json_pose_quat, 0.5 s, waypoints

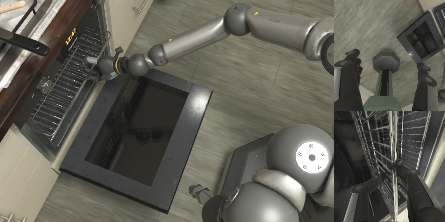R 637 -705 540, 70 -52 -49, -35 35 -87, 3, tips 0 -15 143, 23 4 146, 0 6 146, -23 7 146. L 560 -22 999, 0 0 -100, 0 -100 0, 126, tips 0 76 145, 23 -74 147, 0 -74 147, -23 -74 147. Camera 692 -45 1578, -23 -34 -91, -91 40 8
{"right": {"position": [0.637, -0.705, 0.540], "rotation": [0.242, -0.360, 0.785, -0.443], "gripper": 0.003, "thumb": [0.000, -0.015, 0.143], "index": [0.023, 0.004, 0.146], "middle": [0.000, 0.006, 0.146], "ring": [-0.023, 0.007, 0.146]}, "left": {"position": [0.560, -0.022, 0.999], "rotation": [0.002, -1.000, 0.000, 0.002], "gripper": 0.126, "thumb": [0.000, 0.076, 0.145], "index": [0.023, -0.074, 0.147], "middle": [0.000, -0.074, 0.147], "ring": [-0.023, -0.074, 0.147]}}

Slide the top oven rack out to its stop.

{"right": {"position": [0.538, -0.606, 0.541], "rotation": [0.242, -0.361, 0.786, -0.440], "gripper": 0.000, "thumb": [0.000, 0.013, 0.127], "index": [0.023, -0.012, 0.137], "middle": [0.000, -0.010, 0.138], "ring": [-0.023, -0.009, 0.138]}, "left": {"position": [0.560, -0.022, 0.998]}}
